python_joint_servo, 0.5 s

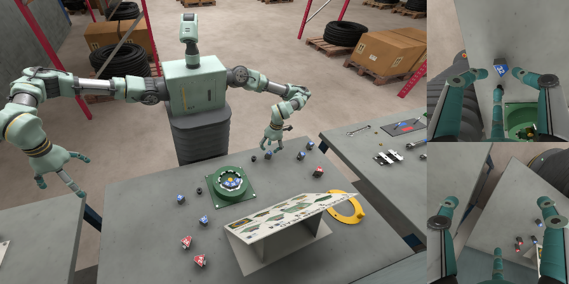R joints -15 112 21 95 -106 114 65, 385 -520 1153, 0 0 -100, 0 100 0, 142, tips 0 -82 147, 71 41 147, -71 41 147. L joints 34 68 -36 141 -149 130 43, 299 323 937, 0 0 -100, 88 47 0, 47, tips 0 37 147, 25 -14 148, -24 -15 147. Torso joints 404. Base. Camera 860 -168 1702, -65 21 -73, 30 95 0
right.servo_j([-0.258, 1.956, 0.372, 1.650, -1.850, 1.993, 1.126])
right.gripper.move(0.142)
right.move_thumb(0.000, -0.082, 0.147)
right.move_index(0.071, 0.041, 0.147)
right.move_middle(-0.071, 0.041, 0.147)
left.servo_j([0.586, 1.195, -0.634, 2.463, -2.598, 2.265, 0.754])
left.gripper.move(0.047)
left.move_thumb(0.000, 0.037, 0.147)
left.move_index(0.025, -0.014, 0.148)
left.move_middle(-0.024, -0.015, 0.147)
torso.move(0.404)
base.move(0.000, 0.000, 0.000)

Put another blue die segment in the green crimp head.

left.servo_j([0.578, 1.195, -0.635, 2.463, -2.602, 2.258, 0.756])
left.gripper.move(0.035)
left.move_thumb(0.000, 0.041, 0.147)
left.move_index(0.015, -0.009, 0.147)
left.move_middle(-0.015, -0.008, 0.147)
